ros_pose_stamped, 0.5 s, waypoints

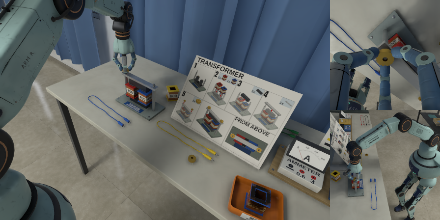R 632 62 965, 0 1 -100, 1 -100 -1, 23, tips 0 -19 146, 17 10 146, -17 10 146. Base. Camera -102 -390 1423, 73 24 -63, 36 -93 5
pose: {position: {x: 0.6316, y: 0.0619, z: 0.9652}, orientation: {x: -1.000, y: -0.006, z: -0.001, w: 0.003}}
gripper: {position: 0.0232}
thumb: {thumb_x: 0.0000, thumb_y: -0.0194, thumb_z: 0.1459}
index: {index_x: 0.0173, index_y: 0.0099, index_z: 0.1460}
middle: {middle_x: -0.0168, middle_y: 0.0098, middle_z: 0.1456}
base: {forward: 0.0000, left: 0.0000, turn_left: 0.000}

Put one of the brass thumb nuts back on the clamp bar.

pose: {position: {x: 0.6315, y: 0.0611, z: 0.9651}, orientation: {x: -0.865, y: 0.502, z: -0.002, w: 0.003}}
gripper: {position: 0.0084}
thumb: {thumb_x: 0.0000, thumb_y: -0.0041, thumb_z: 0.1387}
index: {index_x: -0.0014, index_y: -0.0014, index_z: 0.1351}
middle: {middle_x: 0.0014, middle_y: -0.0002, middle_z: 0.1352}
base: {forward: -0.0003, left: 0.0000, turn_left: 0.000}
